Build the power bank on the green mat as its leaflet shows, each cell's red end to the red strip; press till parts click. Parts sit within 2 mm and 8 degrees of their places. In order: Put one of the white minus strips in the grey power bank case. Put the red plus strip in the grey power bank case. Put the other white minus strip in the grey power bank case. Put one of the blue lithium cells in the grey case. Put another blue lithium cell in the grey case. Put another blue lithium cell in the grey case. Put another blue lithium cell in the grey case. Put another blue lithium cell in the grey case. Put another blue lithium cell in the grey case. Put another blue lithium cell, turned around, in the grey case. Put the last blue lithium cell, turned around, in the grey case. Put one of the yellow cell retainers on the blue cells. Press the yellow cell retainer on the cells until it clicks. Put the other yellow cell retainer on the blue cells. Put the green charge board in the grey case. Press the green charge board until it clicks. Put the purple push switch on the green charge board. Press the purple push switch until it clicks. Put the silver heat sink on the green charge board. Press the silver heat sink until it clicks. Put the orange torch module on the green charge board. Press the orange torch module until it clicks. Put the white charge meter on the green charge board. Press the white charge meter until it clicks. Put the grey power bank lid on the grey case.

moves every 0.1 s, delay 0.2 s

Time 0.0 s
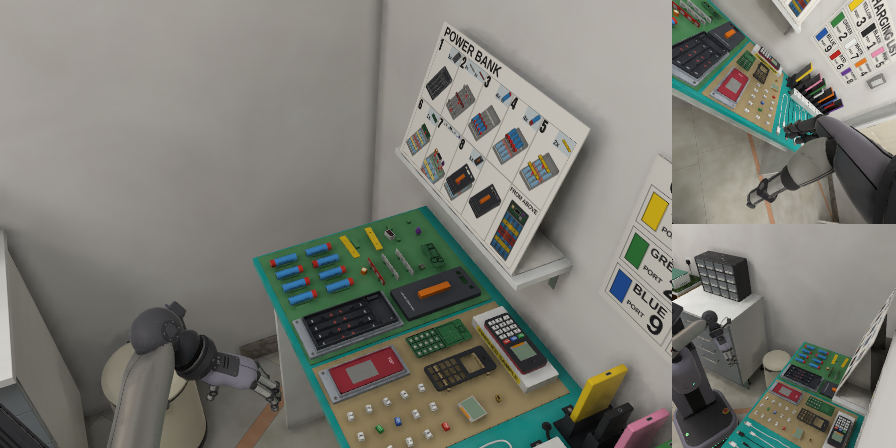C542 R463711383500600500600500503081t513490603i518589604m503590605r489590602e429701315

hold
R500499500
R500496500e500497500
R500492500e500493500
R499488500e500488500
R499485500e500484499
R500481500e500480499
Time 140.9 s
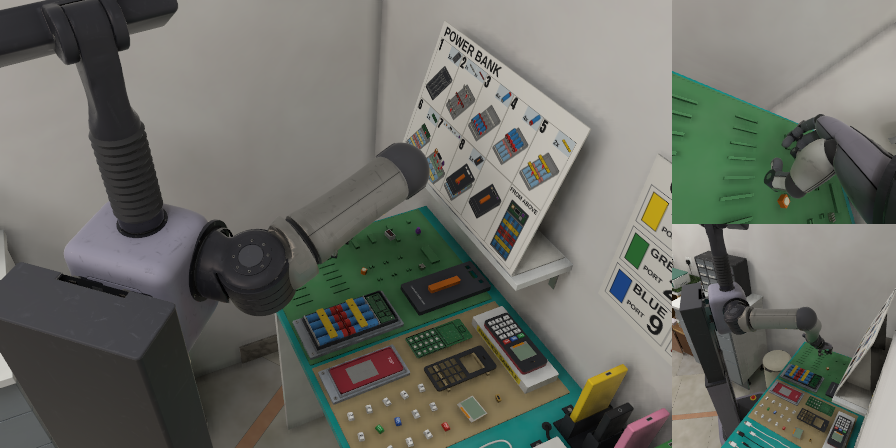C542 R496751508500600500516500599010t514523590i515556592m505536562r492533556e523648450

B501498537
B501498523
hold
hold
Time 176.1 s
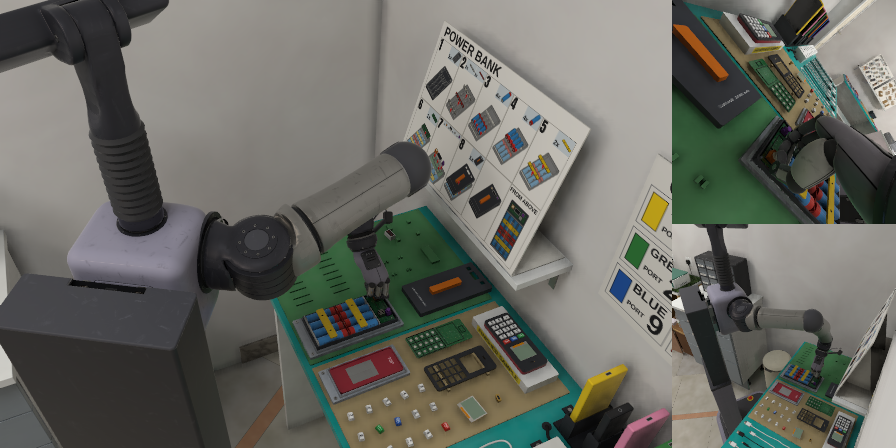C542 R522751475500600500544500410006t514526591i515553591m505537559r492534552e527651452

R506499532500460500500
R507501533500455500500m500500503
R509501537500453500500
R510501542500452499500
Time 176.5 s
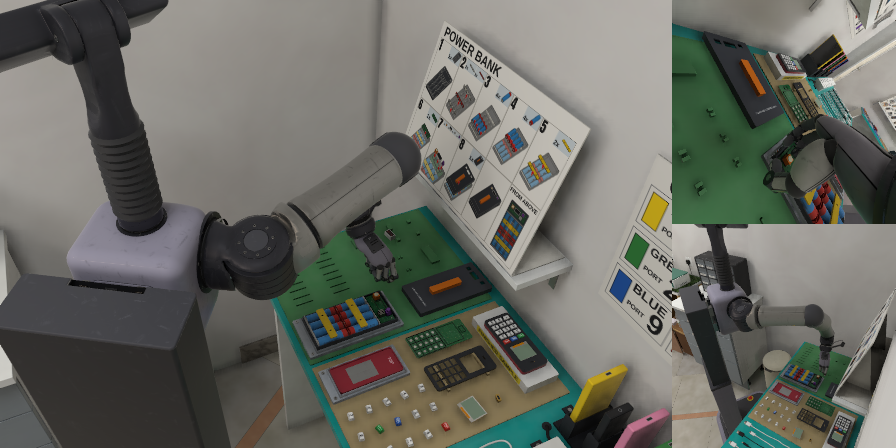C542 R525751487500600500579500439013t514522590i514557591m505537562r492534555e522650457

R510501545501451499500
R510501545501451500500
R510500544501451500500
R509500540501451500500
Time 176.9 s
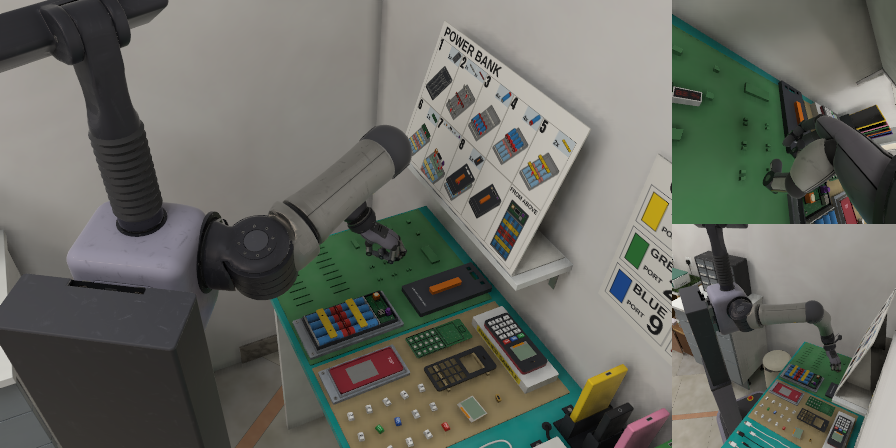C542 R529752501500600500599500488013t514522590i514558591m505537562r492534555e519649459

R508501536501454499500
R507505533501467499500
R507510532501481500500
R506514527
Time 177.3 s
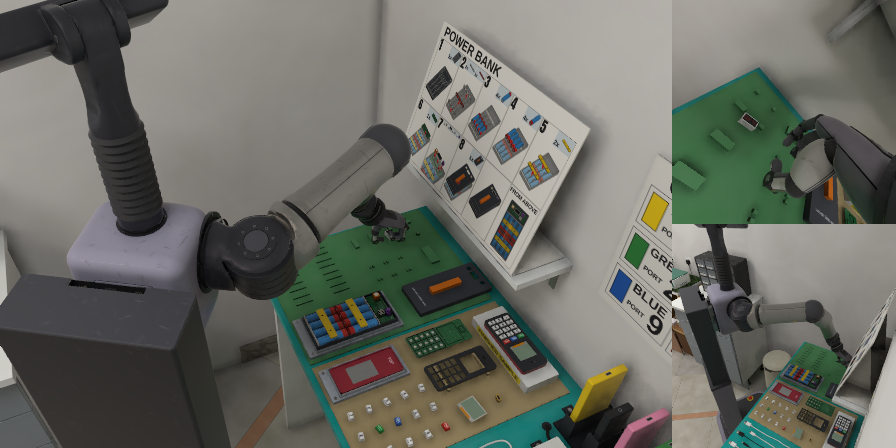C542 R532752516501600500589499545013t514522590i514558591m505537562r492534555e519650459

R504513521
R502509512
hold
hold
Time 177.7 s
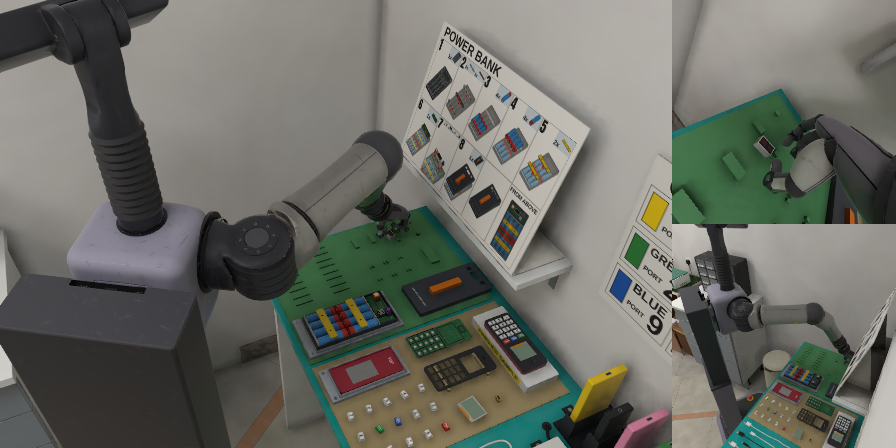C542 R534757525500600500584500554013t514522590i514558591m505537562r492534555e516656463

hold
hold
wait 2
R500499499
hold
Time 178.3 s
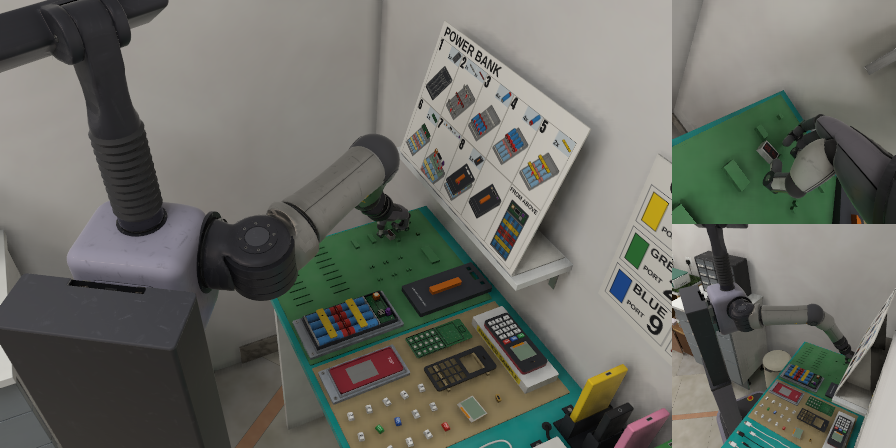C542 R535758526500600501584499554013t514522590i514558591m505537562r492534555e515657463

hold
R499503503499500500500
R498507506
R497510506
R497509503
R498506500
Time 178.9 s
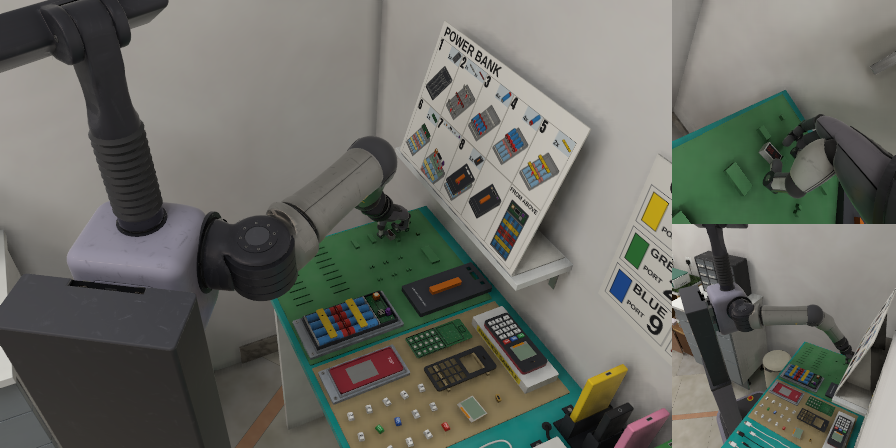C542 R534761527500600500584500554013t514522590i514558591m505537562r492534555e514659464

R499502499
hold
hold
Rt500505500i500495500
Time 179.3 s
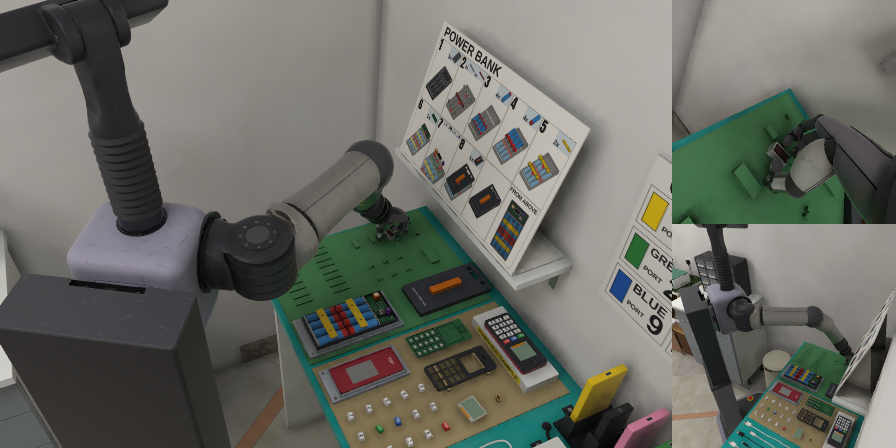C542 R534762527500600500584500554013t514522590i514558591m505537562r492534555e513661465

hold
Ri501495500
Ri501495500
Ri501495500
Rt500501500i500495500
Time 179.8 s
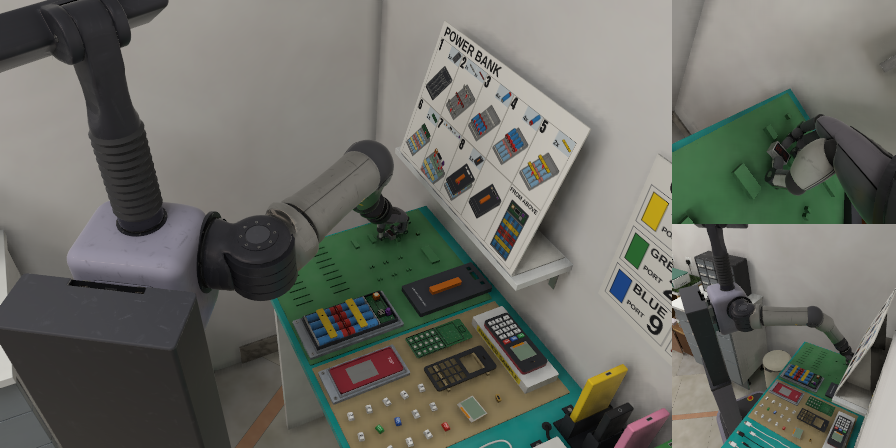C542 R534762527500600500584500554005t514526590i515551592m505537562r492534555e513661465

Rt500499499i500499499
Rt500502499i500498498m500500498r500500498
Rt501503498i501497497m500500497
Rt501505498i501496498r500500497
